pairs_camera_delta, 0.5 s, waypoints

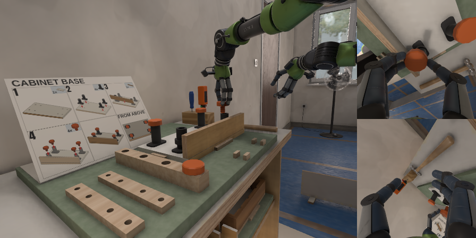R 438 -135 891, -34 61 72, -5 75 -66, 63, tips 0 -41 145, 12 40 147, -12 40 147. L 179 -73 808, 6 99 14, -15 -13 98, 40, tips 0 29 145, 12 -29 146, -12 -29 147. Base. Camera 1077, -6 -98 -18

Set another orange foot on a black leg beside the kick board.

R: position x=+0 y=+0 z=+0 rotation rx=+0.0 ry=+0.0 rz=+0.0 thumb thumb_x=+0 thumb_y=+0 thumb_z=+0 index index_x=+0 index_y=+1 index_z=+0 middle middle_x=+0 middle_y=+0 middle_z=+0 | L: position x=+11 y=-5 z=+17 rotation rx=+0.5 ry=+0.0 rz=+0.0 grip=-15 thumb thumb_x=+0 thumb_y=-16 thumb_z=-4 index index_x=+0 index_y=+14 index_z=-3 middle middle_x=+0 middle_y=+14 middle_z=-3 | base forward=+0 left=+0 turn_left=+0.0
